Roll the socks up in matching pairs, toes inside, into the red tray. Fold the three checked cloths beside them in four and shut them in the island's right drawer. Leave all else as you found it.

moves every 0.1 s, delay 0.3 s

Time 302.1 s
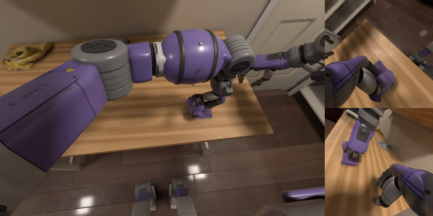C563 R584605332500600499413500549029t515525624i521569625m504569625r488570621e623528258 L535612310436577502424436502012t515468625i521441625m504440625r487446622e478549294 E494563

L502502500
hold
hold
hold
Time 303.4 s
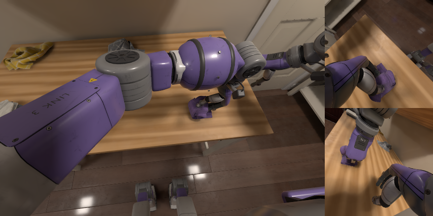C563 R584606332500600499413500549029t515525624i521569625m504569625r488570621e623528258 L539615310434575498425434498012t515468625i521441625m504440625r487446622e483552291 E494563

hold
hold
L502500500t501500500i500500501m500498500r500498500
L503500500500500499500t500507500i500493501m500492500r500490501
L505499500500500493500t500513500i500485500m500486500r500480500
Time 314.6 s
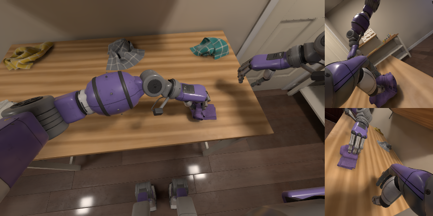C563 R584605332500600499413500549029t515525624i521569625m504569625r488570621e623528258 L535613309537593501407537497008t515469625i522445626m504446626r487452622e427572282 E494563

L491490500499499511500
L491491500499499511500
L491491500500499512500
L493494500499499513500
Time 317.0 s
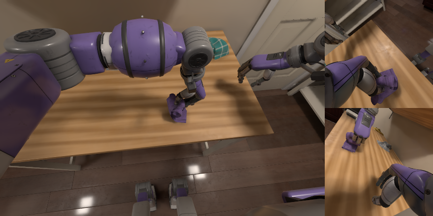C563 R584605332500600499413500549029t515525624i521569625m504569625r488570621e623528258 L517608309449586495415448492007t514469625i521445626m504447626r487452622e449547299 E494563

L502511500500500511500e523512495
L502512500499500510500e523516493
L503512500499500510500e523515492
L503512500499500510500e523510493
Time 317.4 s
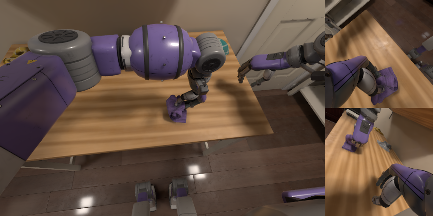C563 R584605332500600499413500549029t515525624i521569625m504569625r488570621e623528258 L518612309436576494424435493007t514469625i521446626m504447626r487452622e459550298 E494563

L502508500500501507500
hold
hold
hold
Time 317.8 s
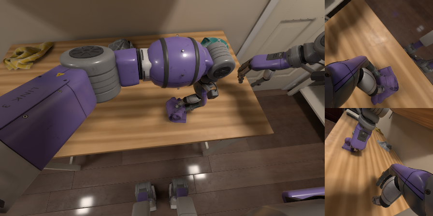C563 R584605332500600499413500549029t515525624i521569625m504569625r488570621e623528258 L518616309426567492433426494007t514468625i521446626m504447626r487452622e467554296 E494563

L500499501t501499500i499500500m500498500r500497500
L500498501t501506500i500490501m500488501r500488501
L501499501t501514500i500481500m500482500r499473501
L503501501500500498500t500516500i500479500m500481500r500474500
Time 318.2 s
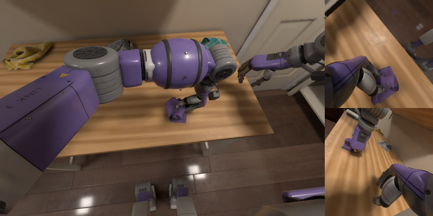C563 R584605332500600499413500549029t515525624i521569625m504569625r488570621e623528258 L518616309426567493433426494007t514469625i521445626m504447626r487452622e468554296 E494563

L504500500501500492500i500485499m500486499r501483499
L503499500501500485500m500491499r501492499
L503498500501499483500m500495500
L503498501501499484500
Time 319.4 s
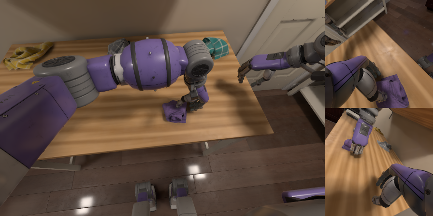C563 R584605332500600499413500549029t515525624i521569625m504569625r488570621e623528258 L524615310458591496410458492050t515486625i521421625m504420626r487420622e450559295 E494563

L503500500
L502500500
hold
hold
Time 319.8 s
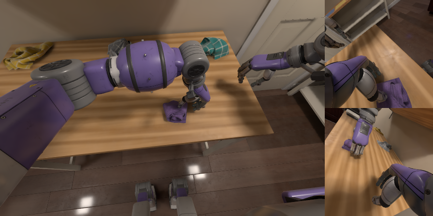C563 R584605332500600499413500549029t515525624i521569625m504569625r488570621e623528258 L526616310464593496407464491050t515486625i521421625m504420626r487420622e449560294 E494563

hold
L499496500500500497500t500502500i500498500m500498500r500498500
L498492500500500495500t500507500i500492500m500493500r500492500
L497491500501500494500t500513500i500487500m500487500r500487500
L496491499501500495500t500516500i500484500m500484500r500485500
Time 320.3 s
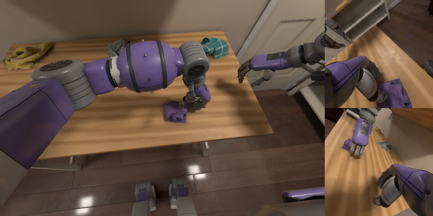C563 R584605332500600499413500549029t515525624i521569625m504569625r488570621e623528258 L526615310465593496407464491051t515486625i521421625m504420626r487420622e448560294 E494563

L497491499500500495500t500517499i500484499m500483500r500487499
L497491500500500494500t501513498i500488499m500486500r500489500
L494492499500500493500i500493498r500493500
L491494499501500493500i500497499r500494500e479500495
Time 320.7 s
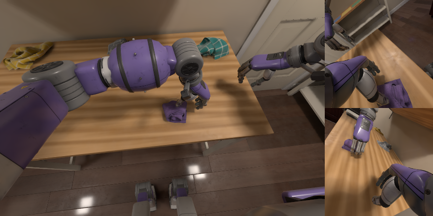C563 R584605332500600499413500549029t515525624i521569625m504569625r488570621e623528258 L525612310472596498404472491083t515502625i521404626m504404626r487404622e443561293 E494563

L490495499501500492500
L490495499501500491500
L490495499500500491500
L490494499500500491500
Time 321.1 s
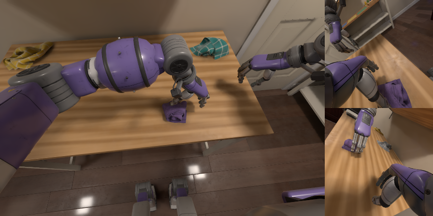C563 R584605332500600499413500549029t515525624i521569625m504569625r488570621e623528258 L523609310482598499402482491096t515512623i521394624m504393626r487394622e435561291 E494563

L490494499500500492500
L489495499501500492500
L489495500501500491500
L490496499500500492500
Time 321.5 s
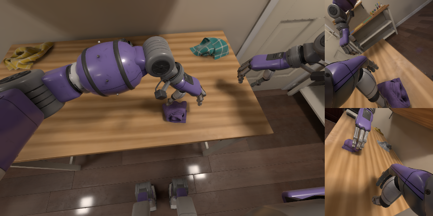C563 R584606332500600499413500549029t515525624i521569625m504569625r488570621e623528258 L519606309495600499401495491096t515512623i521394624m504393626r487393622e426563287 E494563

L494497500500500495500
hold
hold
hold
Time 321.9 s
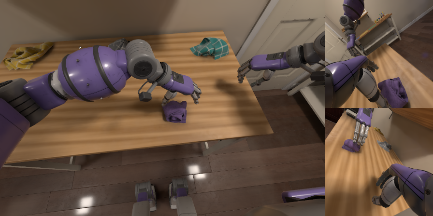C563 R584606332500600499413500549029t515525624i521569625m504569625r488570621e623528258 L515604309507600500401507491096t515512623i521394624m504393626r487393622e419565283 E494563

hold
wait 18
L500506498
L499513497500500499500
L499517496
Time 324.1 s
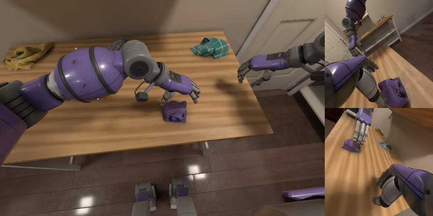C563 R584606332500600499413500549029t515525624i521569625m504569625r488570621e623528258 L515604309507600500401507491096t515512623i521394624m504393626r487393622e419565283 E494563

L499517497
L499517497501500499500
L499516497
L499516498
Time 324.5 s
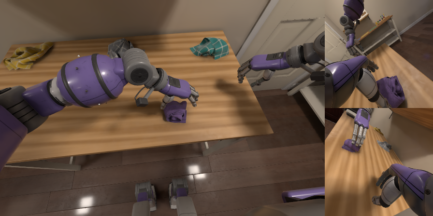C563 R584606332500600499413500549029t515525624i521569625m504569625r488570621e623528258 L515610308508600500401508491096t515512623i521394624m504393626r487393622e419568280 E494563

L500515500
L500515499
L500514499
L500509500
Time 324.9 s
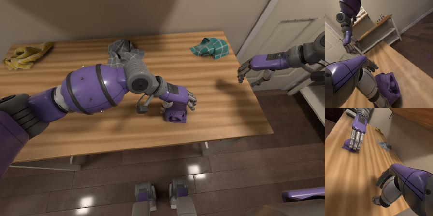C563 R584606332500600499413500549029t515525624i521569625m504569625r488570621e623528258 L515617307509600501401509491096t515512623i521394624m504393626r487393622e418571278 E494563

hold
hold
hold
hold
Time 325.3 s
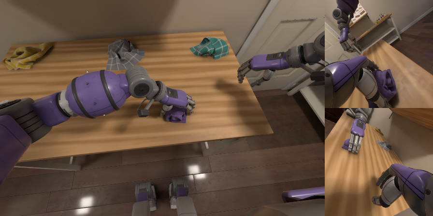C563 R584606332500600499413500549029t515525624i521569625m504569625r488570621e623528258 L515621307509600501401509491096t515512623i521394624m504393626r487393622e419572277 E494563

Lt500490502i500511502m500506500r500506500
L499499500500500499500t500484501i500516501m500512499r500511500
L499499500500500498500t499485501i500515501r500511500
Lt499489500i500511500m500511500r500511500
L500500500500500499500t500489500i500512500m500512500r500512500
L499500500500500499500t500488500i500512500m500512500r500512500
Lt500489500i500512500m500512500r500512500
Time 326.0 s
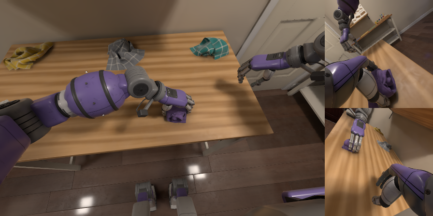C563 R584606332500600499413500549029t515525624i521569625m504569625r488570621e623528258 L515621307510599501401511491073t515496625i521411625m504405625r487405622e418573276 E494563

L499500500500500499500t500491500i500512500m500512500r500512500
L499500500500500498500t500491500i500511500m500512500r500512500
Lt500490500i500506500m500512500r500512500
L499500500500500499500t500499500m500501500r500506500
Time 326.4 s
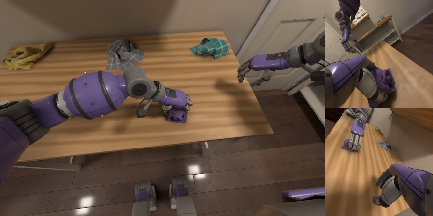C563 R584606332500600499413500549029t515525624i521569625m504569625r488570621e623528258 L514621307512599501401512491045t515483625i521426626m504421625r487421622e418573276 E494563

L499500500500500499500t501494499i499506499m500501500r500508500
L499500500500500498500t501489497i499510498m500503499r500507500
L499500499500500498500t501488497
L499500499500500498500i500506499m500504499r500503500
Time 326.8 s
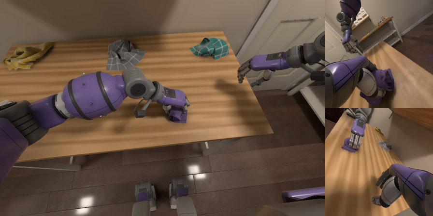C563 R584606332500600499413500549029t515525624i521569625m504569625r488570621e623528258 L514621307514599501401514491029t515476625i521434626m504430625r487433622e417573275 E494563

L499500500500500498500t501494499i500505499r500502500
L499500500500500498500m500502500
L499500500500500498500i500505499r500502500
L499500500501500498500t500497499r500503500
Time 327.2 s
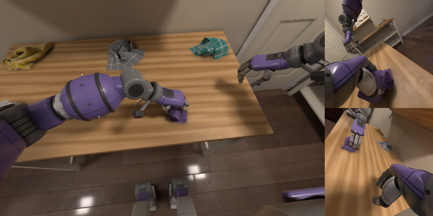C563 R584606332500600499413500549029t515525624i521569625m504569625r488570621e623528258 L514620307516599501402516491016t515468623i521441625m504435624r487440622e416573274 E494563

L499500500501500497500t500498500i500504499
L499500500500500497500t500499500i500503499
L499500500500500497500t500499500
L498500500500500497500t500499500i500502500
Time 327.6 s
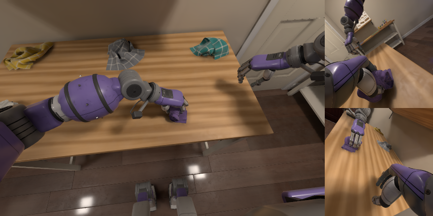C563 R584606332500600499413500549029t515525624i521569625m504569625r488570621e623528258 L513620307519598502402519491015t516469623i521441625m504436625r487442622e414574272 E494563

L498500500500500496500t499500500m500500501
L498500500501500495500i500502500r500501499
L498500500501500495500t500499500
L499500499500500495500m500501500r500502500e495500496
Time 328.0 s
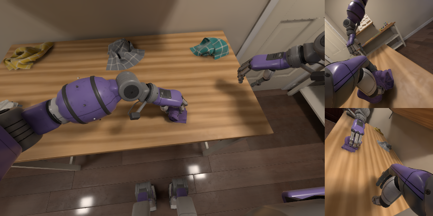C563 R584606332500600499413500549029t515525624i521569625m504569625r488570621e623528258 L513620307524597502403524491017t515471624i521441625m504436625r487443622e413574271 E494563

L499501500500500494500
L498501500501500493500
L497501500501500493500
L498500500500500495500
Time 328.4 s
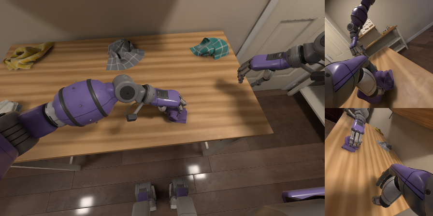C563 R584606332500600499413500549029t515525624i521569625m504569625r488570621e623528258 L513620307531595503405531491018t515472624i521441626m504436625r487444622e411574269 E494563

hold
hold
hold
hold
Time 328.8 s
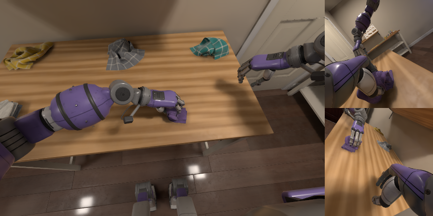C563 R584605332500600499413500549029t515525624i521569625m504569625r488570621e623528258 L512620307539592503408539491017t515472624i521441626m504437625r487445622e410576266 E494563

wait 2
L499486501500497500500
L497472502500495500500
L496464503501494500500
L496466502500493500500
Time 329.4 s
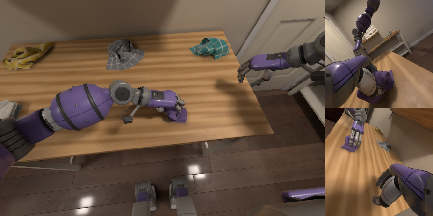C563 R584605332500600499413500549029t515525624i521569625m504569625r488570621e623528258 L512618307539592503408539490017t515472624i521441626m504437625r487445622e409575266 E494563

L491473503499490500500
L485479505499487501500
R500500500 L481483505498485502500
L481483505498485503500
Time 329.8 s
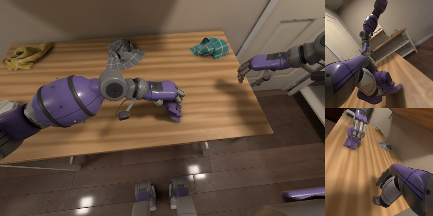C563 R584605332500600499413500549029t515525624i521569625m504569625r488570621e623528258 L510604308538592508410539480017t515472624i521442626m504437625r487445622e404570266 E494563

L481482506498484503500
L482483506499485502500
L482483505499485502500
L482483505498485502500
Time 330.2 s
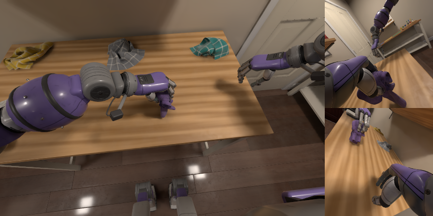C563 R584605332500600499413500549029t515525624i521569625m504569625r488570621e623528258 L501597311532594513415535460017t515472624i521442626m504437625r487445622e400569261 E494563

L481484505498484503500
L481484506498484503500
L481483506499485503500e495493501
L482482506499485503500e496492503
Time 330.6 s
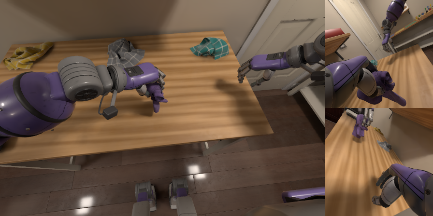C563 R584605332500600499413500549029t515525624i521569625m504569625r488570621e623528258 L493590313526595518425531441017t515472624i521442626m504437625r487445622e397568258 E494563

L482482505499485503500
L481482506498484502500
L479483508498484502500
L477482509498484501500
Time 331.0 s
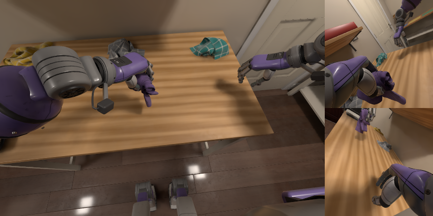C563 R584605332500600500413500549029t515525624i521569625m504569625r488570621e623528258 L485583315518596521439528426017t515472624i521442626m504437625r487445622e395565259 E494563

L477481509497484501500
L477481509497483501500
L477481510498483501500
L476481510498483501500
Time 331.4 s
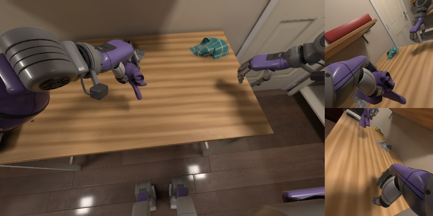C563 R584606332500600499413500549029t515525624i521569625m504569625r488570621e623528258 L476576319512597521458524412017t515472624i521442626m504437625r487445622e394562261 E494563

L475481510497483502500
L475481510497483502500
L476481510498484501500
L478482510498485501500
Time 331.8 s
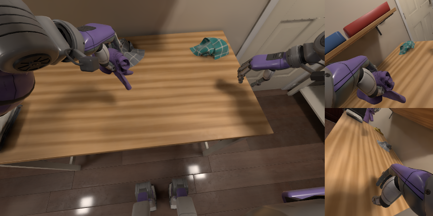C563 R584606332500600499413500549029t515525624i521569625m504569625r488570621e623528258 L465568323505598519481520404017t515471624i521442626m504437625r487445622e394558265 E494563

L486489506499490501500
hold
L500499500
hold
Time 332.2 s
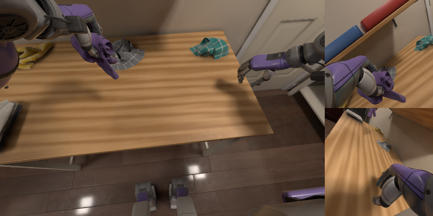C563 R584606332500600499413500549029t515525624i521569625m504569625r488570621e623528258 L457561327501598517500517402017t515471624i521442626m504437625r487445622e395554268 E494563

L500500500
hold
hold
hold
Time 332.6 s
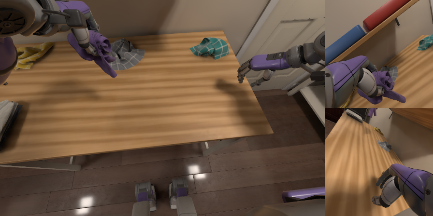C563 R584606332500600499413500549029t515525624i521569625m504569625r488570621e623528258 L456561327500598518501518402017t515471624i521442626m504437625r487445622e395554268 E494563

hold
hold
hold
hold
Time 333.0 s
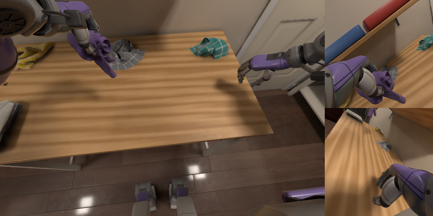C563 R584606332500600499413500549029t515525624i521569625m504569625r488570621e623528258 L456561327500598518500518402017t515471624i521442626m504437625r487445622e395554268 E494563

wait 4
B500498500
B501494500
B503487500
B505481499
B507475499
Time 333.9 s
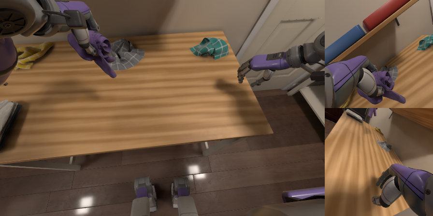C563 R584605332500600499413500549029t515525624i521569625m504569625r488570621e624528259 L457561327500598518500518402017t515471624i521442626m504437625r487445622e395554268 E494563

B508470499
B508466500
B508465500
B509463499
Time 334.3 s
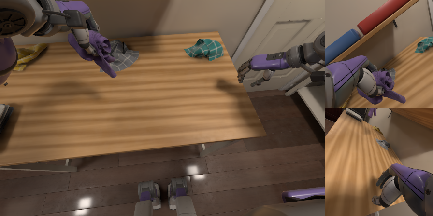C563 R584605332500600499413500549029t515525624i521569625m504569625r488570621e624528258 L456561327500598518500518402017t515471624i521442626m504437625r487445622e395554268 E494563

B509464499
B508466499
B507469499
B507472499
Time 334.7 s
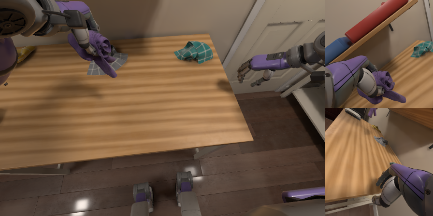C563 R584606332500600499413500549029t515525624i521569625m504569625r488570621e623528258 L456561327500598518500518402017t515471624i521442626m504437625r487445622e395554268 E494563

B506478500
B504484500
B502491500
hold
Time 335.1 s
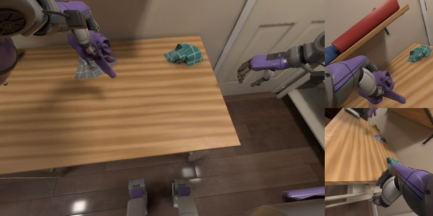C563 R584606332500600499413500549029t515525624i521569625m504569625r488570621e623528258 L456561327500598518500518402017t515471624i521442626m504437625r487445622e394554268 E494563

hold
hold
hold
hold
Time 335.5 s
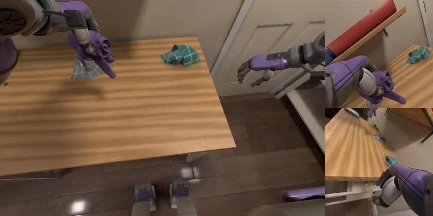C563 R584606332500600499413500549029t515525624i521569625m504569625r488570621e623528258 L456561327500598518500518402017t515471624i521442626m504437625r487445622e395554268 E494563

hold
hold
E500492
E502468
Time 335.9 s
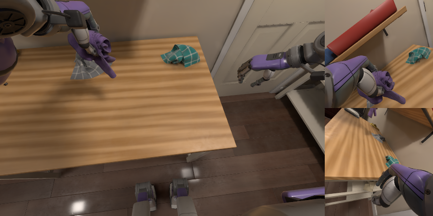C563 R584606332500600499413500549029t515525624i521569625m504569625r488570621e623528258 L456561327500598518500518402017t515471624i521442626m504437625r487445622e395554268 E494563

E504435
E506402
E508381
E508376
